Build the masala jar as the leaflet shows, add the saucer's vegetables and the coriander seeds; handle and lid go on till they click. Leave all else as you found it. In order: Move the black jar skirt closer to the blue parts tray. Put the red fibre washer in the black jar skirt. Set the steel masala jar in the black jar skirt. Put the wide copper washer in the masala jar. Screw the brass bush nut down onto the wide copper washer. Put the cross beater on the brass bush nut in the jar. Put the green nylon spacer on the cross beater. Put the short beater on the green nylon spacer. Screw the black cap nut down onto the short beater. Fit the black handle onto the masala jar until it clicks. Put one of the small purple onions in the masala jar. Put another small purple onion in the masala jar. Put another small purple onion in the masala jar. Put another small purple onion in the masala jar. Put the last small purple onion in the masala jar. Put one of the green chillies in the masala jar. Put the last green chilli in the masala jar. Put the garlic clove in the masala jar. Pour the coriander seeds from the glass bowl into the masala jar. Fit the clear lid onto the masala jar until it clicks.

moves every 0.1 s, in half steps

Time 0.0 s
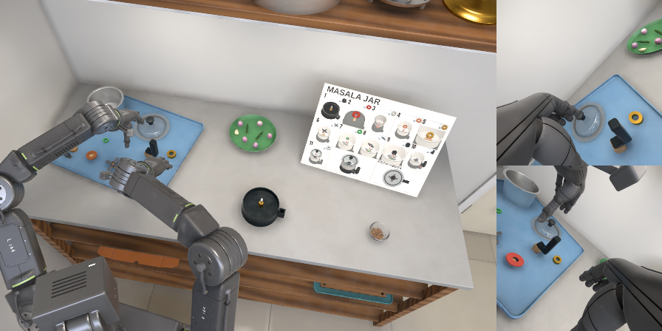C556 R441728388500600500528500596081t513490603i518589604m503590605r489590602l476588586e492679314 L421728431500600500472500404081t513510603i518411604m503410605r489410602l476412586e358697358

R501498498 L501498496
E490504
E466513
E432525
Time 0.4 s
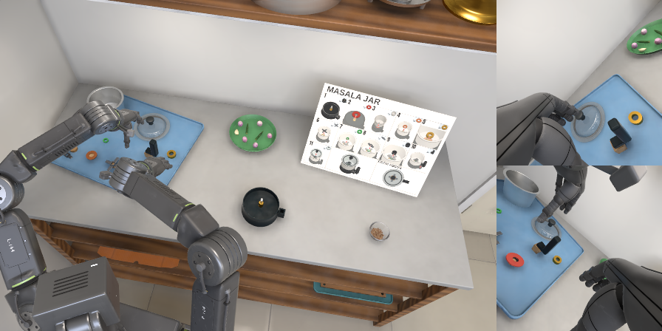C556 R441727388500600500528500596081t513490603i518589604m503590605r489590602l476588586e491679314 L421728430500600500472500404081t513510603i518411604m503410605r489410602l476412586e358697358

E400537
E379545
R503500496 E375547
E389541
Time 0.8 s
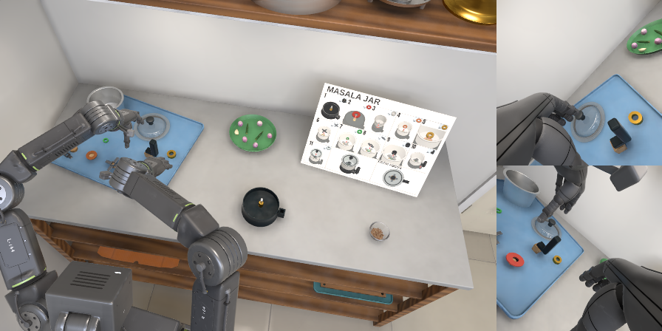C556 R441728388500600500528500596081t513490603i518589604m503590605r489590602l476588586e492679314 L421728430500600500472500404081t513510603i518411604m503410605r489410602l476412586e358697358

E419530
R501498498
hold
hold
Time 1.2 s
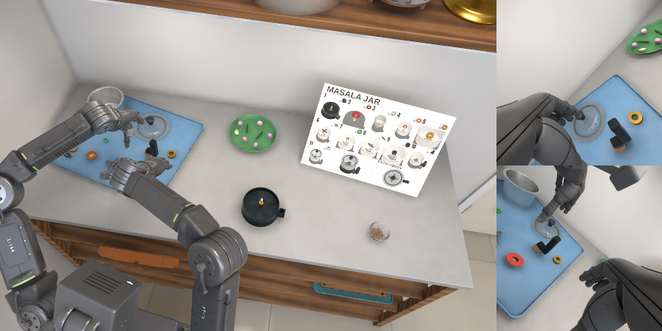C556 R441728388500600500528500596081t513490603i518589604m503590605r489590602l476588586e492679314 L421728430500600500472500404081t513510603i518411604m503410605r489410602l476412586e358697358

hold
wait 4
R501496497
R501494497
R501490497e501492502 L501500497e499494503
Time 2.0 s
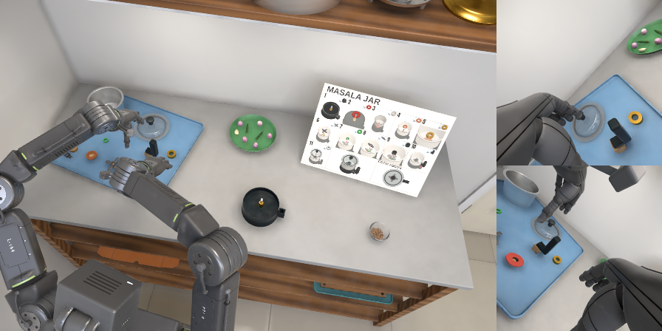C556 R441727388500600500528500596081t513490603i518589604m503590605r489590602l476588586e492679314 L421728430500600500472500404081t513510603i518411604m503410605r489410602l476412586e358697358

R501486497e501486502 Le497490503
R501482497e501480502 Le497486503
R501478497e501480502 Le498486505
R501474497e501478502 Le496484506
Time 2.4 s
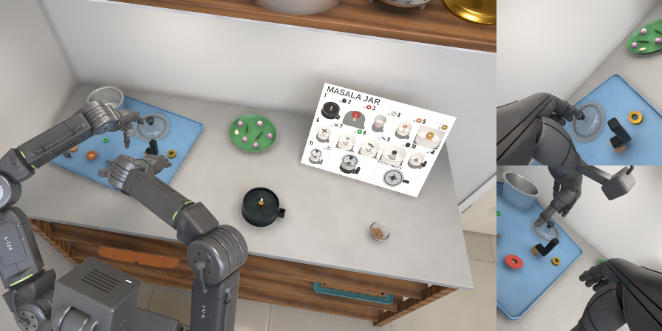C556 R441725388500600500528500596081t513490603i518589604m503590605r489590602l476588586e492676314 L421728430500600500472500404081t513510603i518411604m503410605r489410602l476412586e358695359

R501470497e501474502 Le496482506
R501468497e501470502 Le496478506
R503464497e501466502 Le494476507
R503462497e501462502 Le494474507
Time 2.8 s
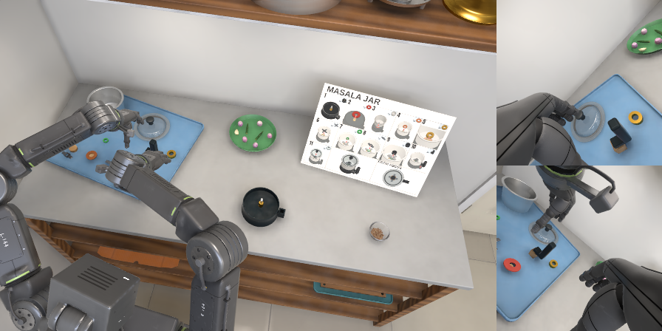C556 R441719388500600500528500596081t513490603i518589604m503590605r489590602l476588586e492671314 L421728430500600500472500404081t513510603i518411604m503410605r489410602l476412586e356692359

R501458497e501460502 Le494472507
R501454497e499456503 L502500499e495470509
R501452497e499454503 Le495468509
R501450497e499452503 Le495464509
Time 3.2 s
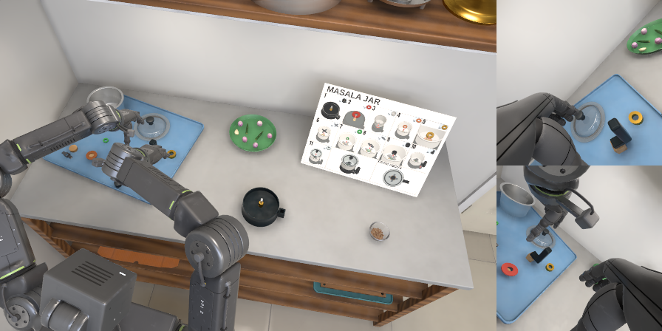C556 R441712388500600500528500596081t513490603i518589604m503590605r489590602l476588586e492664314 L421728431500600500472500404081t513510603i518411604m503410605r489410602l476412586e355687360

R501448497e501450502 Le495464509
R501444497e501448502 Le495462509
R501442497e501446502 Le496462511
R501440497e501444502 Le498460510
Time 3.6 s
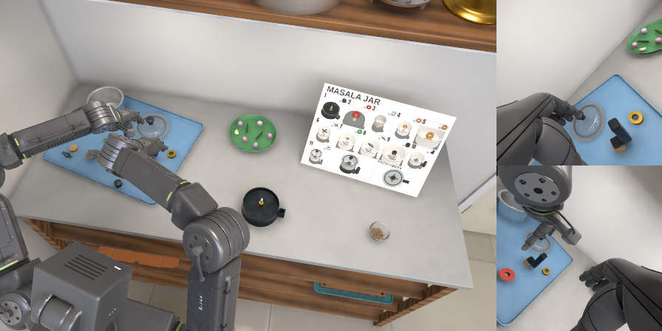C556 R441704388500600500528500596081t513490603i518589604m503590605r489590602l476588586e492656314 L421728431500600500472500404081t513510603i518411604m503410605r489410602l476412586e354681361

R503438497e501444502 Le498460510
R503438497e501444502 Le499462512
R501436497e501444502 Le500462511
R501436497e499444503 Le500462511
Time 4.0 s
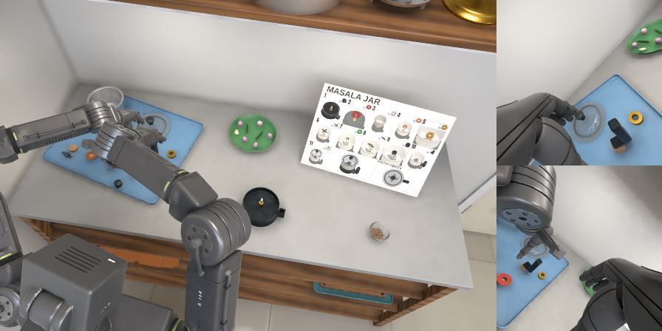C556 R441694388500600500528500596081t513490603i518589604m503590605r489590602l476588586e492647314 L421728431500600500472500404081t513510603i518411604m503410605r489410602l476412586e354675363

R501434497e499444503 Le501462513
R501436497e499444503 Le503462512
R503438497e499444503 Le503462512
R503442497e499444503 Le503462512
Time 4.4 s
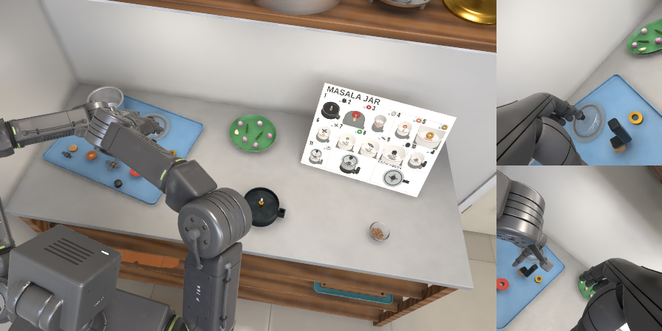C556 R441684388500600500528500596081t513490603i518589604m503590605r489590602l476588586e492638314 L421728431500600500472500404081t513510603i518411604m503410605r489410602l476412586e354669364

R503442497e501444502 Le506464513
R501444497e499444503 Le506464513
R501440497e499444503 Le506464513
R501442497e499444503 Le508464514
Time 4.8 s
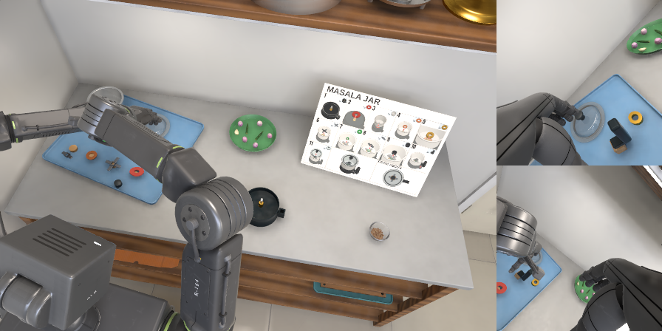C556 R441675388500600500528500596081t513490603i518589604m503590605r489590602l476588586e491628314 L421728431500600500472500404081t513510603i518411604m503410605r489410602l476412586e354663366

R501442497e502444504 Le508466514
R503442497e502444504 Le508466514
R503442497e502444504 Le508466514
R503442497e499444503 Le510468513
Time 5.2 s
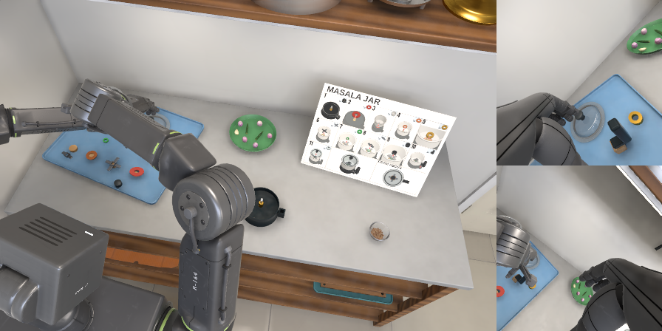C556 R441666388500600500528500596081t513490603i518589604m503590605r489590602l476588586e492619314 L421728431500600500472500404081t513510603i518411604m503410605r489410602l476412586e355657368

R501444497e499446503 Le510468513
R501446497e499446503 Le510470513
R501448497e500446504 Le510472513
R503450497e502446504 Le510472513
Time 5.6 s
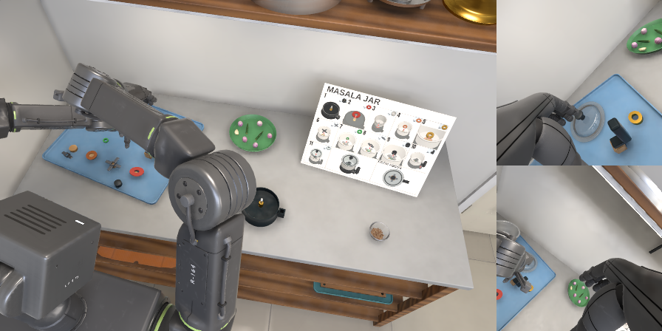C556 R441657388500600500528500596081t513490603i518589604m503590605r489590602l476588586e491610314 L421728431500600500472500404081t513510603i518411604m503410605r489410602l476412586e357652370

R503454497e502450504 L501496497e510474513
R503456497e500454504 Le509478511
R500460496e500460504 Le509482509
R500462496e499466503 Le509484509
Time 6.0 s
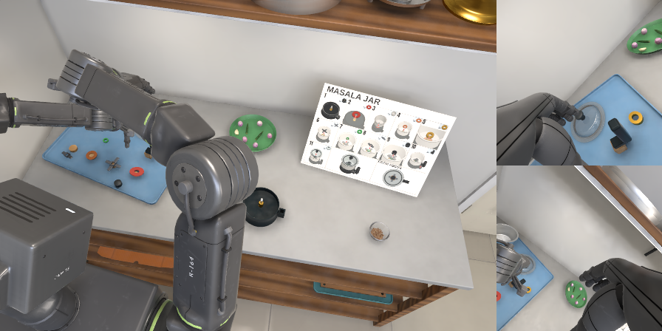C556 R441651388500600500528500596081t513490603i518589604m503590605r489590602l476588586e492602314 L421728431500600500472500404081t513510603i518411604m503410605r489410602l476412586e358648372

R500466496e499470503 Le508486507
R501470497e499474503 Le508488507
R503472497e499478503 Le507490506
R503476497e500480504 Le507492506
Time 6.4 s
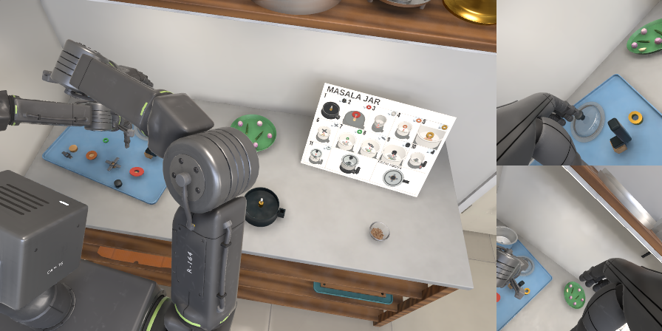C556 R441646388500600500528500596081t513490603i518589604m503590605r489590602l476588586e492598314 L421728431500600500472500404081t513510603i518411604m503410605r489410602l476412586e359646373

R503480497e500484504 L501496497
R501484497e500488504
hold
hold
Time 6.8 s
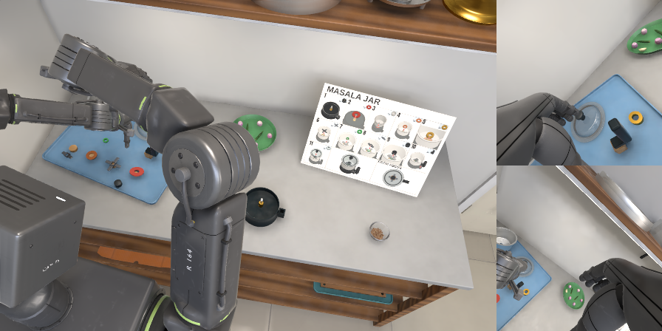C556 R441644388500600500528500596081t513490603i518589604m503590605r489590602l476588586e492595314 L421728431500600500472500404081t513510603i518411604m503410605r489410602l476412586e359645373

hold
R503496497
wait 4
R498502495499500503500
R488514492493498514500
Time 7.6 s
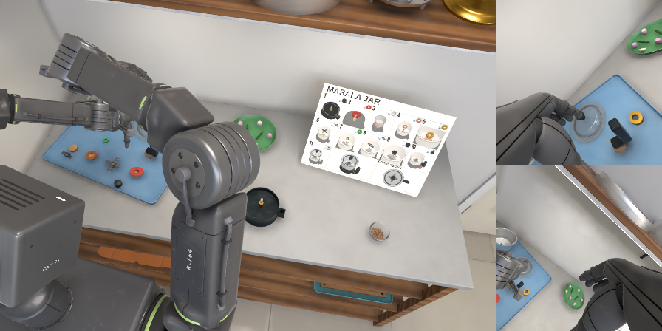C556 R441644388500600500528500596081t513490603i518589604m503590605r489590602l476588586e492595314 L421728431500600500472500404081t513510603i518411604m503410605r489410602l476412586e359644373

R470532487486496533500e520514520
R450548481474496555500e533524529
R429558475465498579500e546536539
R409554468454506604500e562552549
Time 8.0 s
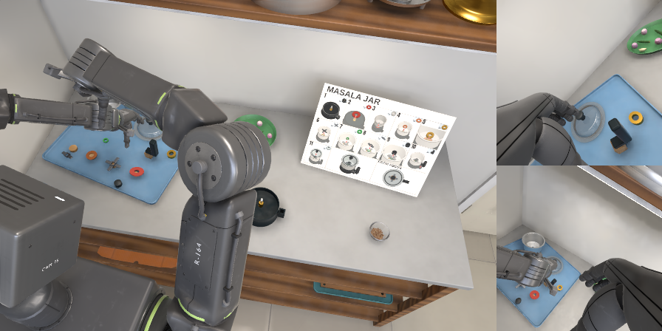C556 R431652385470594485523522595081t513490603i518589604m503590605r489590602l476588586e496598317 L421728431500600500472500404081t513510603i518411604m503410605r489410602l476412586e359644373

R398538467443516627500e574570557
R402510476431532645500e586588560
R423482499420554659500e597606560
R463464539408578666500e603624554
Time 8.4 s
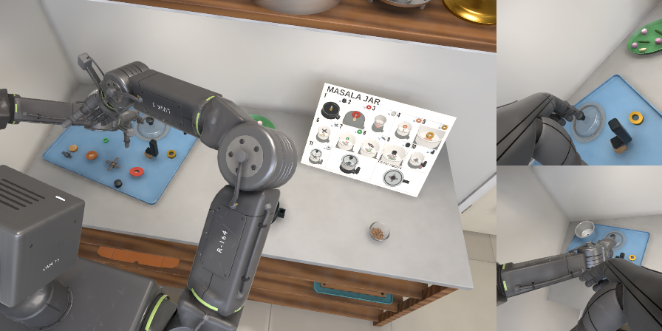C556 R414652381412537472503566575081t513490603i518589604m503590605r489590602l476588586e508609326 L421728431500600500472500404081t513510603i518411604m503410605r489410602l476412586e359644373

R521470585396602663500e606640547
R588508627381626654500e607654533
R652578649365644639500e604662517
R702664637350654620500e598668500
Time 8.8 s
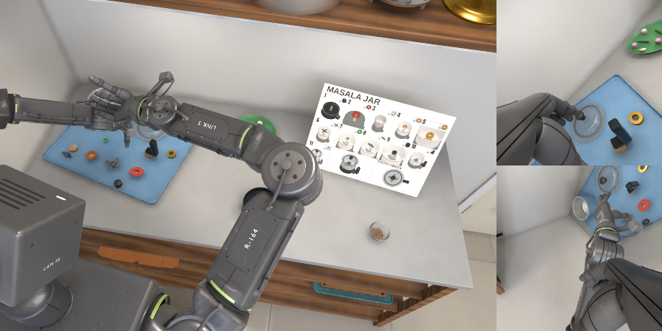C556 R422649399411463527474589536081t513490603i518589604m503590605r489590602l476588586e524631332 L421728431500600500472500404081t513510603i518411604m503410605r489410602l476412586e359644373

R724738599335656602500e581668490
R715776550324650592500e561658484
R678772506320640596500e535638486
R631742474326634605500e512620492
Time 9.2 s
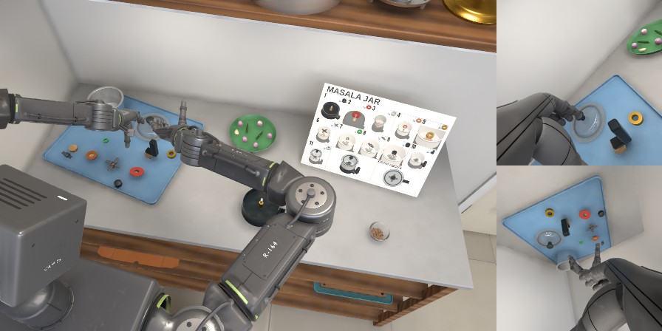C556 R458687416485497599435575493081t513490603i518589604m503590605r489590602l476588586e535656330 L421728431500600500472500404081t513510603i518411604m503410605r489410602l476412586e359644373

R583700456336628609500e497606497
R546660442347620604500e488594499
R515624432363608595500e484584498
R497592429378592581500e485572496
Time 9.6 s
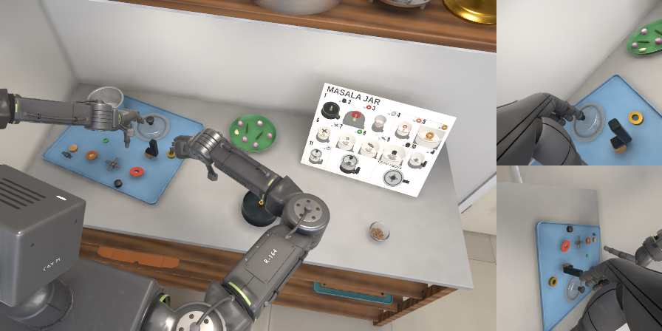C556 R470721405520583552402517512081t513490603i518589604m503590605r489590602l476588586e535671329 L421728431500600500472500404081t513510603i518411604m503410605r489410602l476412586e359644373

R488564433396576566500e487560495
R486540445418558552500e489550494
R486524460440542538500
R491512475464524523500
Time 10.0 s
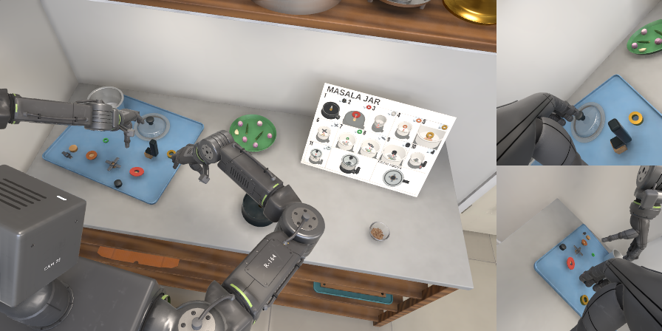C556 R467728396505600509407501538081t513490603i518589604m503590605r489590602l476588586e533680328 L421728431500600500472500404081t513510603i518411604m503410605r489410602l476412586e359644373

R495506485481512511500
hold
hold
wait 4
R500496496
